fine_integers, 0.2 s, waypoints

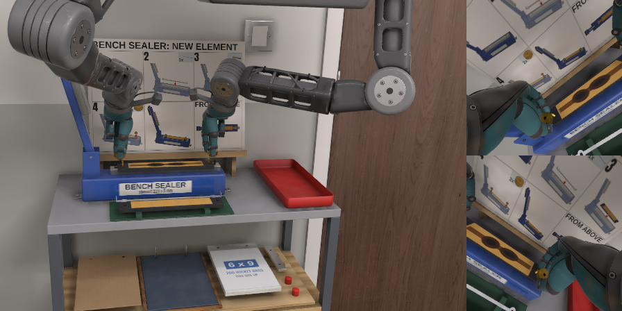R 246 70 123, -1 0 -100, 100 0 -1, 19, tips 14 30 124, 24 62 124, 6 66 126, -10 43 56. L 247 298 121, 0 9 -100, -100 0 0, 20, tips 15 -30 124, 24 -64 126, 6 -65 125, -10 -42 56. Base. Camera -1015 331 504, 93 -23 -29, -23 -97 4
24602,6998,12269,-22193,-22091,94,1941,1435,2962,12404,2353,6219,12430,594,6586,12582,-1022,4297,5553,24738,29762,12109,-21739,21750,1021,1960,1469,-2959,12438,2387,-6356,12590,607,-6483,12476,-993,-4237,5614,0,0,0

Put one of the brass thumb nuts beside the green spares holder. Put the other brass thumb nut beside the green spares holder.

20802,5734,11978,-22188,-22113,105,444,1516,4541,11916,2262,5708,12262,575,5596,12226,-1020,4301,5546,20846,30922,11824,-21749,21742,1013,507,1665,-4662,11935,2209,-5333,12293,596,-5730,12199,-988,-4157,5660,7,3,-1
